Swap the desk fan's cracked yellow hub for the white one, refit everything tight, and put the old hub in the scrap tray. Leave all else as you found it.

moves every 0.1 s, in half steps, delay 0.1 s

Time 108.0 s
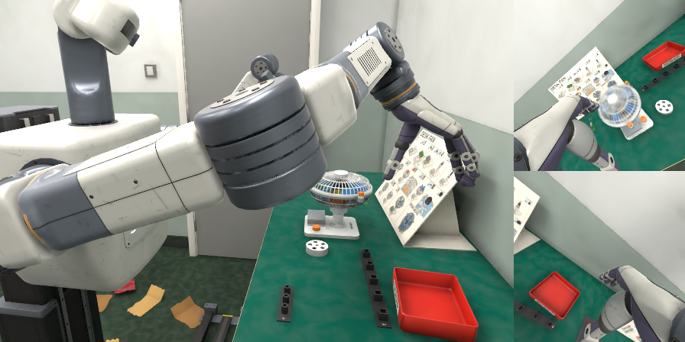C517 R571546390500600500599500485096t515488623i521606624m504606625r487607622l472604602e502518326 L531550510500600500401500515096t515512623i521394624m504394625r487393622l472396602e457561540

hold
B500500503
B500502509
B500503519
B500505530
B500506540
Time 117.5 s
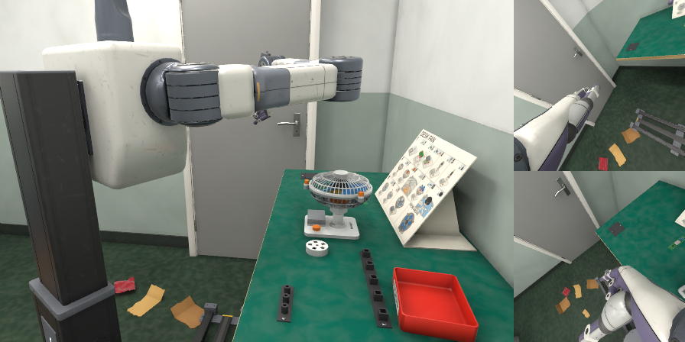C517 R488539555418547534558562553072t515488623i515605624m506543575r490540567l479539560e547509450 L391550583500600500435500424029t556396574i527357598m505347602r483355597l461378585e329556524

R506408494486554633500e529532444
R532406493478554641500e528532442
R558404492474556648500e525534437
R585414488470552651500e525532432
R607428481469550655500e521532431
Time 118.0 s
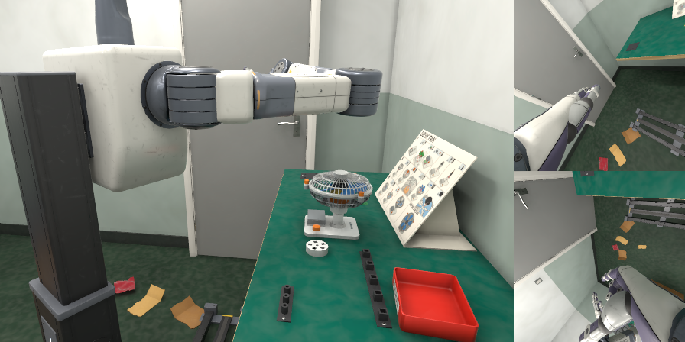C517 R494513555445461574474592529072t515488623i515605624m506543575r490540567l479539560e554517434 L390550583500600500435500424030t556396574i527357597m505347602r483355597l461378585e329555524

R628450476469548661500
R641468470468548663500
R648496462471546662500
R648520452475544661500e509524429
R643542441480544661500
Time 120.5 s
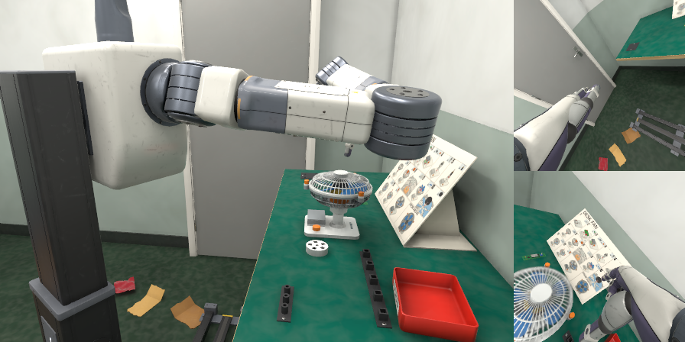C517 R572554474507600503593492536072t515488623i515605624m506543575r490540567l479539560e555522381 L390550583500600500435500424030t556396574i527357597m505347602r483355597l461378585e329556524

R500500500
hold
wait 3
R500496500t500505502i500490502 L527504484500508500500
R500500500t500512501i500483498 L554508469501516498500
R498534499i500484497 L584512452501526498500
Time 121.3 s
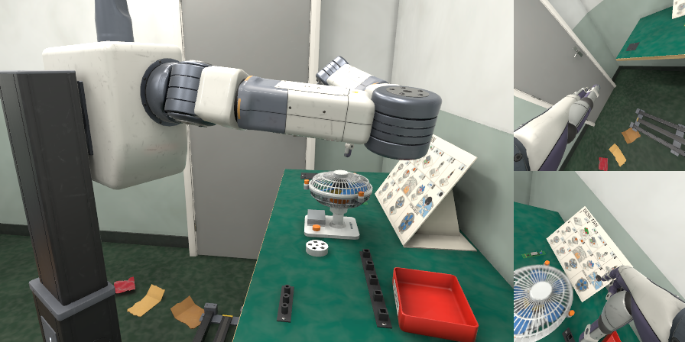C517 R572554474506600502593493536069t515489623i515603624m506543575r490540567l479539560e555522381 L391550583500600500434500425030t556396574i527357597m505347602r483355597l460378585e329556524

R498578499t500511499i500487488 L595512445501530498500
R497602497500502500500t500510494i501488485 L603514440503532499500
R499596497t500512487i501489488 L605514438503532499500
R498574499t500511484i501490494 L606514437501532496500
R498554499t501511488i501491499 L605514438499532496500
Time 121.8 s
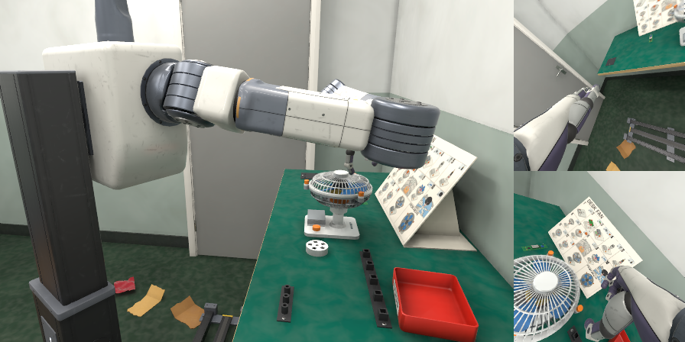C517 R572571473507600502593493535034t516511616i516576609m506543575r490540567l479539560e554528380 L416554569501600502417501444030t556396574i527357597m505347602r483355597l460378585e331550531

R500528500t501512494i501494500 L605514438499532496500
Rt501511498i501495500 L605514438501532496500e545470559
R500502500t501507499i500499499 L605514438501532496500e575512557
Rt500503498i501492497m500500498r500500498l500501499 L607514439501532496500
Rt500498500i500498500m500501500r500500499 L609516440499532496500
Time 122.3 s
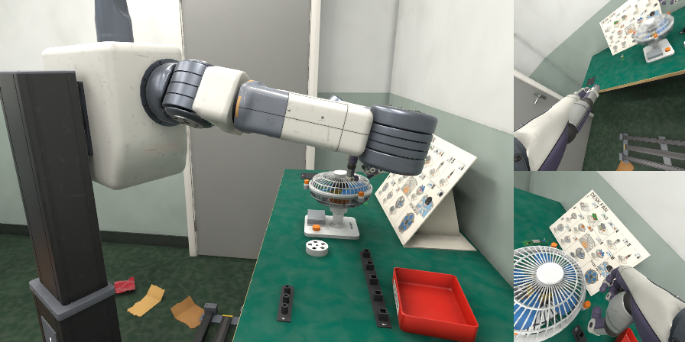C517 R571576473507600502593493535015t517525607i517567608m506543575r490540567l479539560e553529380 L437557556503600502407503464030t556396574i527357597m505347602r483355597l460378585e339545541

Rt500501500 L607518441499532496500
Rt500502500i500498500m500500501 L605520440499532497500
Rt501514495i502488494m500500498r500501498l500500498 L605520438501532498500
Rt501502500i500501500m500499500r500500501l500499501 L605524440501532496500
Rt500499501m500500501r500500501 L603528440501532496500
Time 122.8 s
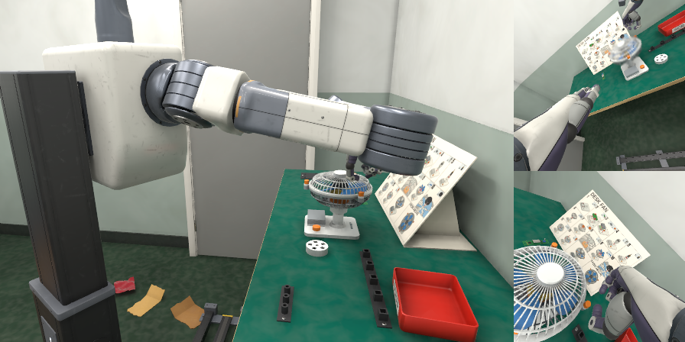C517 R571576473507600502593493535003t517533604i519558605m506543573r490540565l478540558e553529380 L465562540505600500400505492030t556396574i527357597m505347602r483355597l460378585e372559550

L600532441499532496500
L600536441499530497500
L600542441499530497500
L597548444499528497500
L591558448499528496500
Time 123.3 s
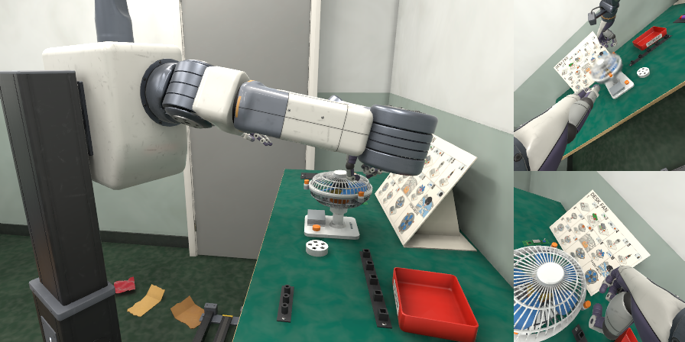C517 R571576473507600502593493535011t517529606i518566608m506543574r490540566l478539560e553529380 L486569527506600499401506515030t556396574i527357597m505347602r483355597l460378585e391564548

L584570452499526496500
L570584460499522496500
L554598469499516497500
L532612482501510498500
L516618491
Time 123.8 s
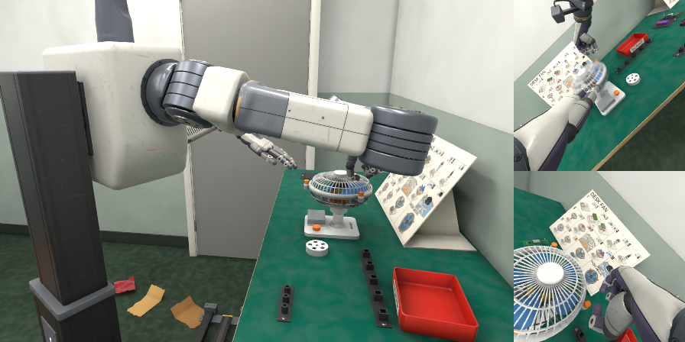C517 R571576473507600502593493535011t517529606i518566608m506543574r490540566l478539560e553529380 L505586516508600497406508534030t556396574i527357597m505347602r483355597l460378585e404571541

L503614499
L498604499
L497582501
L500562500
L500534500
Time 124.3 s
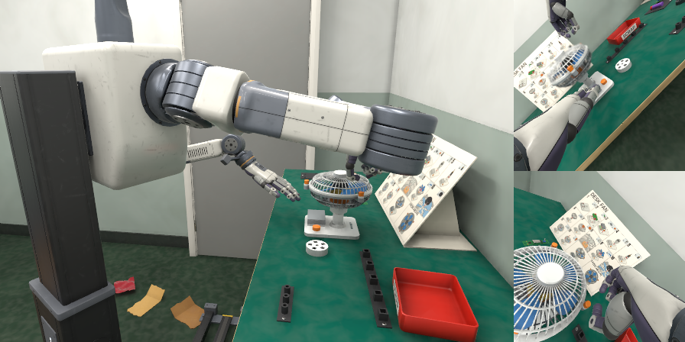C517 R571576473507600502593493535011t517529606i518566608m506543574r490540566l478539560e553529380 L506612515508600497407509536030t556396574i527357597m505347602r483355597l460378585e400579533

L500514500
hold
hold
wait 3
R500510500500498500500 L524498487
R502522501 L549498475500498500500
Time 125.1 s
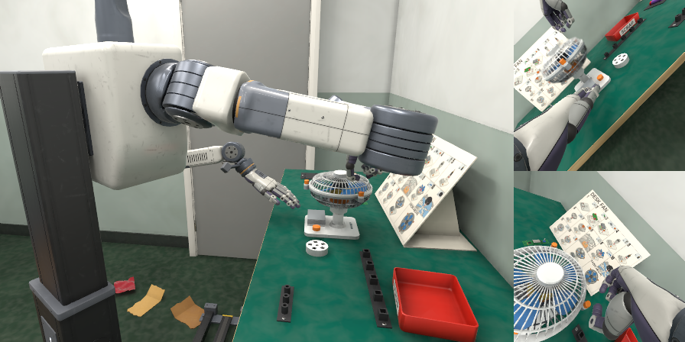C517 R571576473507600502593493535011t517529606i518566608m506543574r490540566l478539560e553529380 L506615515508600497407509536030t556396574i527357597m505347602r483355597l460378585e401579533

R502536501500496500500 L576498462
R504542499 L584502462
R503542499 L576508468
R500538500 L557516478500498500500
R497528501 L529524489
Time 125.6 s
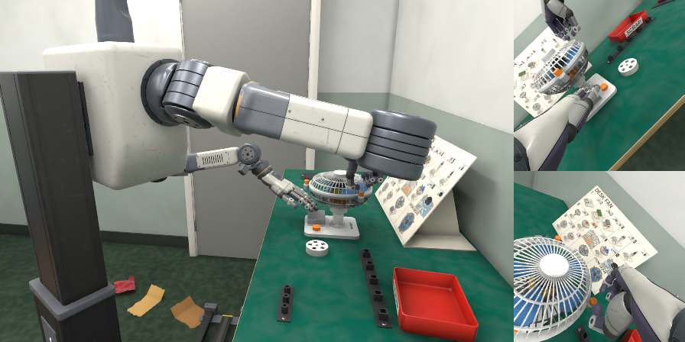C517 R572584473507600502593493537011t517529606i518566608m506543575r490540566l478539560e553531379 L522616508508600497407508535030t556396574i527357597m505347602r483355597l460378585e415579528

R497520501 L508528496
R499512502 L496532501
R500506500 L493532502
L493534502
L493538502
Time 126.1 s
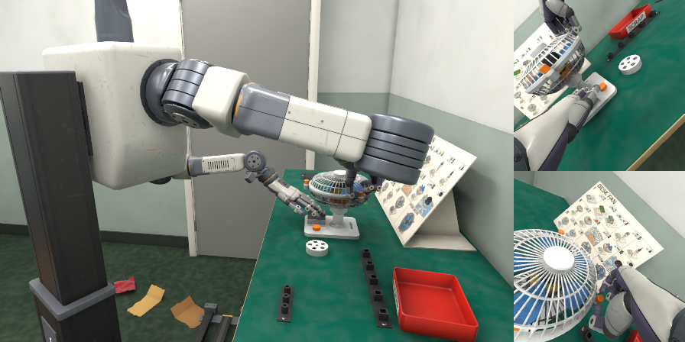C517 R571588473507600503593493537011t517529606i518566608m506543575r490540566l478539560e552532380 L525621507510599497407510534032t556396574i527356596m505344598r483354596l460378585e417580524

L493544502m500503504
L492548504r500502503
Lm500505507r500503503
L495536502r499504505
Li500505506m499509511r499507509
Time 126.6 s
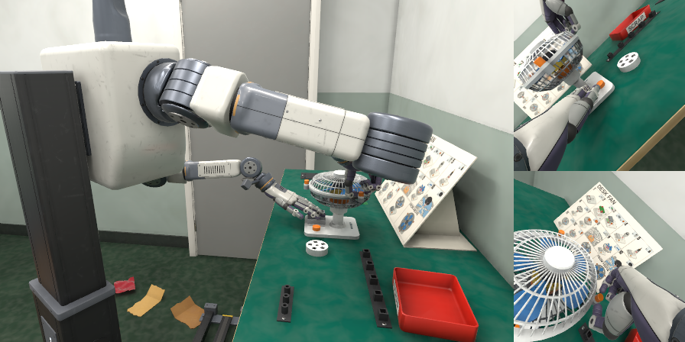C517 R571588473507600503593493537011t517529606i518566608m506543575r490540566l478539560e552532380 L525625507515599496407516534036t556396574i527351590m505339592r483350591l460378585e415582523

Li500506507m499510513r499508510
Li500507509m499511514r500509511
Li500507509m500512514r500507509
L495532502i500508510m500512514r500508510
R507504505 Li500508510m500513515r500508510
R509506505 Li500509511m500514516r500510512
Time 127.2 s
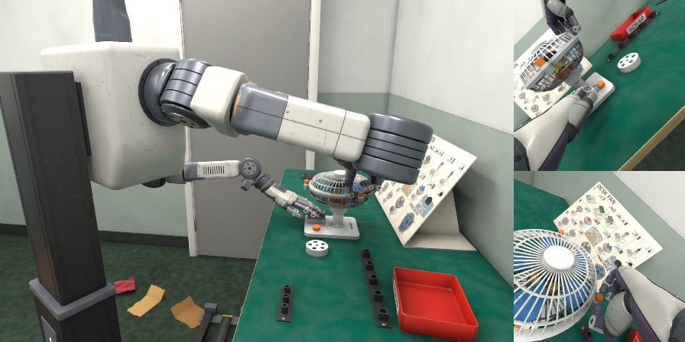C517 R571588473507600503593493537011t517529606i518566608m506543575r490540566l478539560e552532380 L525624507517598496408517534034t556396574i527353592m504341594r482352593l460378585e414582523

Li500510511m500514517r500511512
Li500511512m500515517
Li500511512m500517518
Li500511512m500518518r500510510
Rt500505500i500495500 Lm500519518r500509509
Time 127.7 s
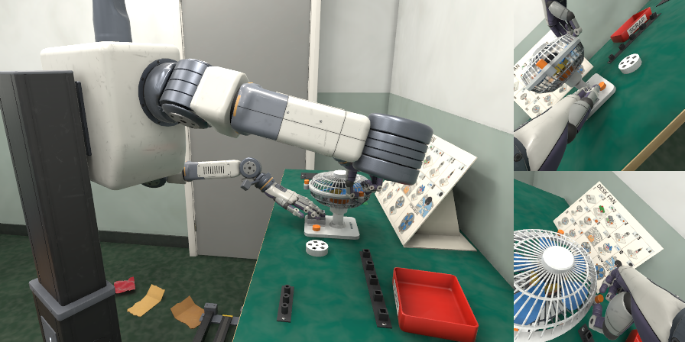C517 R572588473507600503593493537011t517529606i518566608m506543575r490540566l478539560e553533380 L526624507518598495408519534032t556396574i527356596m504344599r482355597l460378585e414582523

R506502502 Lm500519518r500509509
R506500502i500495500 Li500510510
Ri501495500 Lm500519517
R505502504t500497500i500495500
Ri501495500 Li500509508m501519518
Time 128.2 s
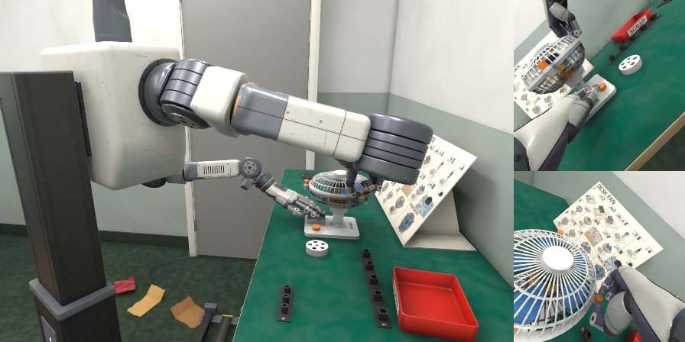C517 R572588473507600503593493537004t517532607i518559608m506543574r490540566l478539560e552533380 L526623506518598495408519534030t556396574i526357598m504345600r482356598l460378585e414582523

Rt500501499i500499499 Li500509508m501519518r501507507
Rt501504498i501497497m500500497r500500498l501501498
R501506503t501505498r500500497 Li500509509m501520518
R503510503t501505498i501495498m500500497l501501497
R503512503m500500497r500500497l501500497
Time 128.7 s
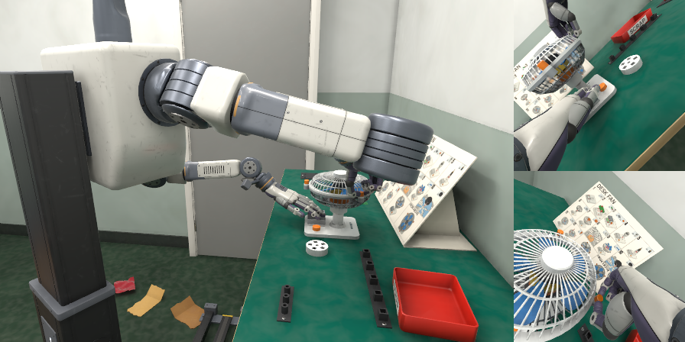C517 R572588473507600503593493537002t518533606i519558607m506543572r490540564l479540558e552533380 L526623507518598495408519534030t556396574i527357597m504345600r482356598l460378585e414582523

R505516504t500503499m500500497r500500497 Lm501521518
R505518504m500500497r500500497l500500498 Lr501506506
Rm500500497r500500497l500500498 Li500508508m501521519
hold
Rm500500497r500501497l500501498 Lm501522519
Lr501506506
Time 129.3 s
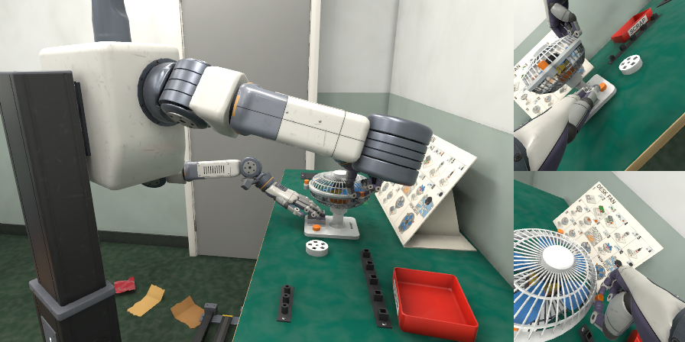C517 R572589473507600503593492537002t517534605i519558607m506544566r490540559l479540554e552533380 L526623506518598495408519534030t556396574i527357597m504345600r482356598l460378585e415582523

Rm500500497l500501498
Rt501507498i502491496m500501499r500502499l500501499 Lm501523520r501505506
Rt501512495i502486493 Li501508508
Rt501513494i502485492m500501500 Lr501505505
Rm500501499r499501499l500500499 Li501507508m501524520r501505505
Ri500485491
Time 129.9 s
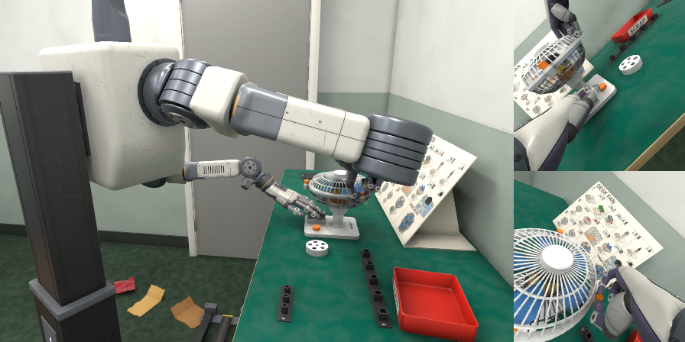C517 R572589473507600503593492537002t517534605i521558608m506545564r490542557l478541552e552533380 L526623506518598495408519534030t556396574i527357597m504345601r482356598l460378585e415582523

Rt503513494
R503514503 Li500508508m501525521r501505505
R506512502 Li500509508
R506508502
R506506502 Li500507507m501525521r501504504
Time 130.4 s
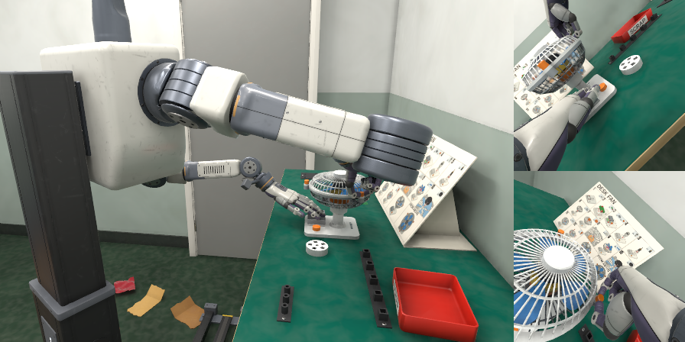C517 R572589473507600503593492537002t516534606i518558608m506545563r490543556l478541551e552533380 L526623506518598495408519534030t556396574i527357598m504346601r482356598l460378585e415582523

R504504501 Lm501526521
R503500503
R503496503
R505494504 Li500506507
R505492504t502514492 Lm501527522
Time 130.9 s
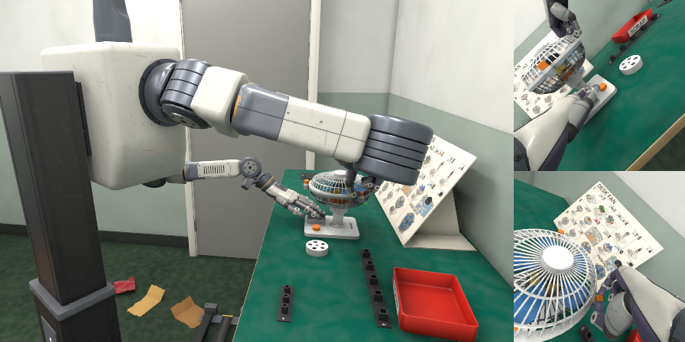C517 R572588473507600503593493537002t517534606i518557608m506545563r490543556l478541551e552533380 L526623507518598495408519534030t556396574i527357597m505346601r483356598l460378585e414582523

R505490504 Li500506506
R505486504 Li500508507
R505484504
R503484503 Li499506506
R503484503 Lm500527522r500503504
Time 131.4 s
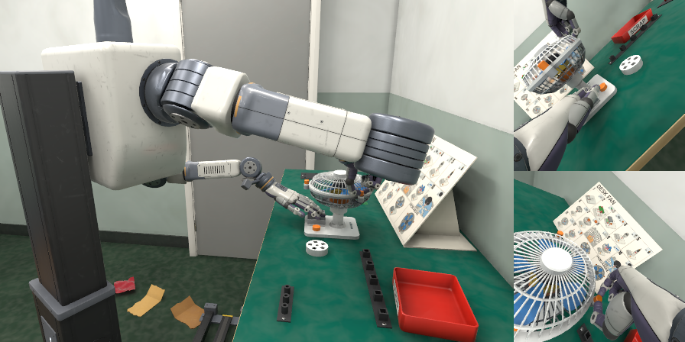C517 R572587473507600502593493537002t517533607i518557608m506545563r490543556l478541551e553532380 L526623507519598495408519534030t556396574i527358598m505346601r483356598l460378585e414582523

R503488503 Lm500528522
Lr500503504
Li500506506m501528523r501503503
hold
Li500505506
R504504501
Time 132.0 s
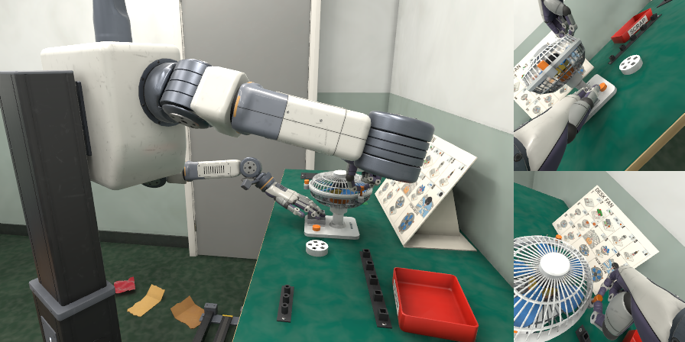C517 R572584473507600503593492537002t518534607i518557608m506545563r490543556l478541551e553532380 L526623507518598495408519534030t556396574i527357597m504346601r483355598l460378585e414582523

Lm501529523
R504492501t501513493i502488492 Li500505505
R503476503t501511493i502489493m500500499 Li500506506r500503503
R505472487500492500500t501510495i500490494 Li500505505
R504482459500482500500t502507496i496492495l500501500 Li499505505m501530523
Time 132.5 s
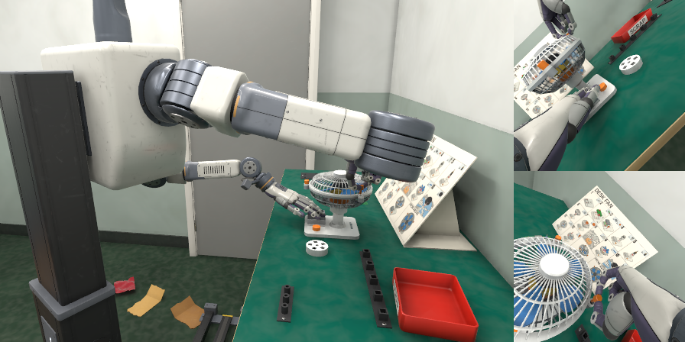C517 R572582473507600503593493537002t516534607i524557608m506545563r490543556l478541551e553531379 L526623507518598495408519534030t556396574i527357597m505345601r483355598l460378585e414582523

R505518434499474502500t502505497i501494496
R503556427499472502500
R504592436499474502500 Lm500530523r500502503
R504610453500480500500t500505497
R504612472500486500500
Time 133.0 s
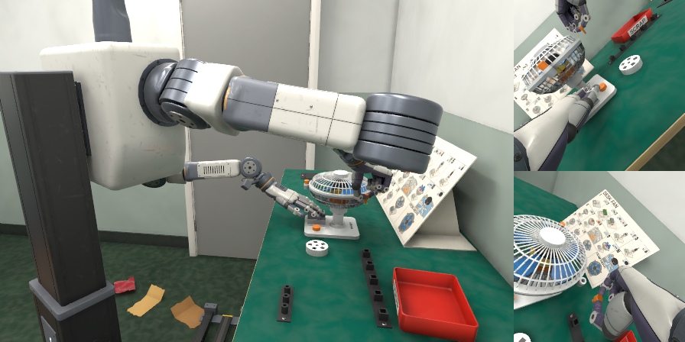C517 R572590459506600504584493554003t518534606i519557608m506545562r490543556l478542551e546523362 L526623506518598495408519534030t556396574i526357597m504346601r482355598l460378585e414582523

R504606484500492500500 Lr501501502
R503588492
R505568498 Lm501529523
R504542501e505510510 Li500504505r501503503
Lr500502501
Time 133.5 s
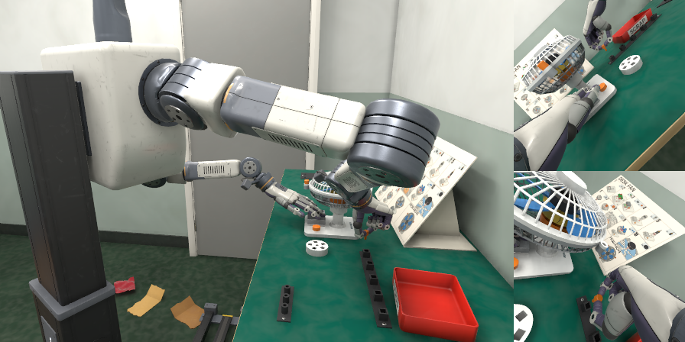C517 R572611455506600504581493559003t518534606i519557608m506545562r490543556l478542551e546528364 L526623507519598495408519534030t556396574i526357597m504346601r482355598l460378585e414582523

Rt500506497i501493497 Lr500502502
R503504503i501493496 Li500504504r500501500
Li500503504m501529523r500501500
Rt500507496i501492496 Lr500501500
Li500503503r500501499
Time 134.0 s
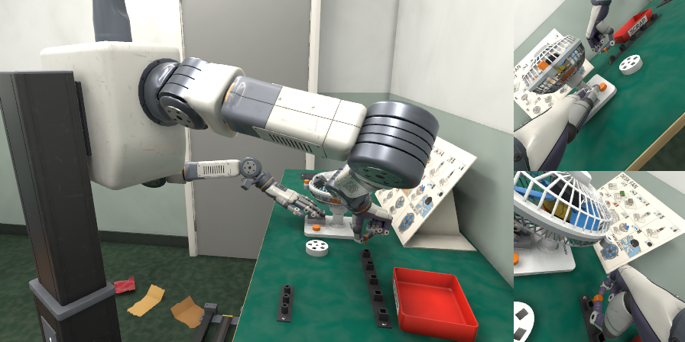C517 R572612455506600504581493558003t518534606i518557608m506545562r490543556l478542551e547528365 L526623507519598495408519534030t556396574i527356597m504346601r483356599l460378585e414582523

Li500507507r500501499
Li500508507r500500498
Li500503502r500499497
Li500503501r500498495
Lr500497494
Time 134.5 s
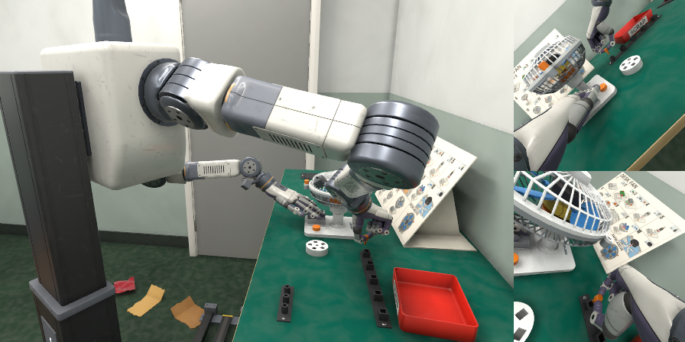C517 R572612455506600504581493558003t518534606i518557608m506545562r490543556l478542551e547528365 L526623507519598495408519534029t556396574i527358599m504346602r483356599l460378585e414582523

Li500503502r500497494
R506506502 Li500505503r500499499
R509514499 Li500502502m501530524r500502503
R510522497 Li500502501r500502504
R509526499 Li501500500m501531524r500502503
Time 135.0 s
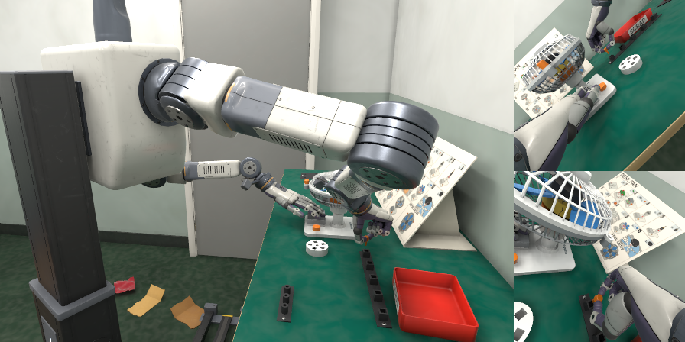C517 R572613455506600504581493558003t518534606i518557608m506545562r490543556l478542551e547528365 L526624507518598495408519534031t556396574i527357595m505345600r483354595l460378585e414582523

R506526500498500499500 Li500504505
R504526501
R504526501 Lr500501502
R503524503 Li500502503r500502502
R503516503 Li500502503
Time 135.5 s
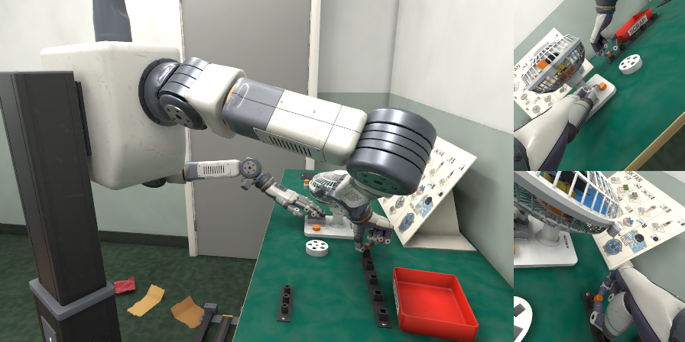C517 R573619455507600504581493558003t518534606i518557608m506545562r490543556l478542551e547531366 L526624507518598495408519534031t556396574i527356596m505345600r483354597l460378585e414582523

Li500503504
R504504501 Li499504505m500531524r500502503
R504504501 Li499505506
hold
Rt500505497i501494497 Lr500502503
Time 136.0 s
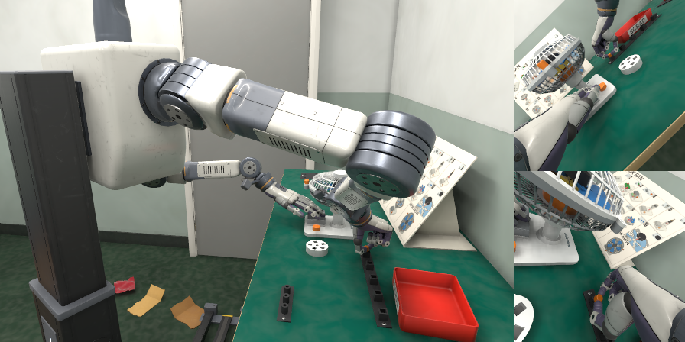C517 R573620455507600504581492558003t518534606i518557608m506545562r490543556l478542551e547532367 L526623507518598495408519534031t556396574i527356597m504345600r482355597l460378585e414582523

Rt500501499i500498499 Lm501530524r500501502
R505502504t500499500i500501500 Lr500501501
Rt500496501i500503500 Lr500502502
R504496501t500499500i500501500 Lr500502502
R504472501t500497500i500502500 Lr500501501
